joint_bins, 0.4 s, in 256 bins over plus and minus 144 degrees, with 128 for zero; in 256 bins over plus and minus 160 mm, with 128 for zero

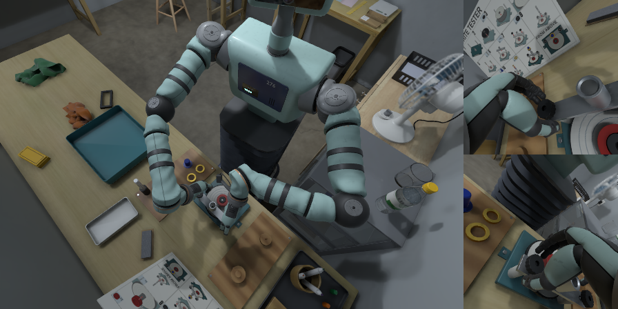R joints 80 17 -69 54 151 -119 -70, 461 3 93, 0 0 -100, -95 32 0, 41, tips 13 12 105, 18 66 106, 4 66 106. L joints 73 52 -80 117 71 -105 138, 480 145 93, 0 0 -100, -95 -31 0, 41, tips 12 -12 104, 18 -66 105, 4 -66 106. Torso joints 259. Base. Camera 609 209 850, -41 -24 -88, -58 81 5

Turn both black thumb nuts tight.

128 128 128 128 128 128 128 72 128 135 127 127 122 127 128 124 127 128 128 128 128 128 128 128 31 128 117 128 128 136 128 128 135 128 128 128 128 128
